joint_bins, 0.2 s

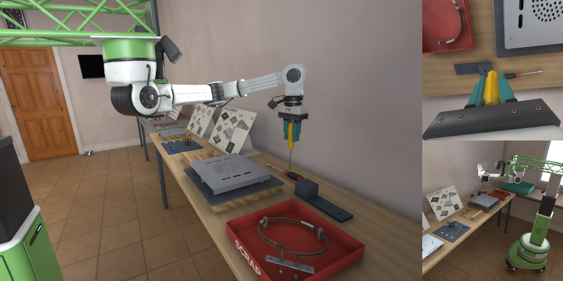R joints -33 85 78 84 -83 -101 -55, 853 -93 248, 1 0 -100, -10 100 0, 27. Torso joints 455. Base. Camera 291 -669 479, 36 89 -29, 92 -39 -5

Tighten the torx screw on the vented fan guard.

104 132 134 164 118 131 89 0 130 128 128 128
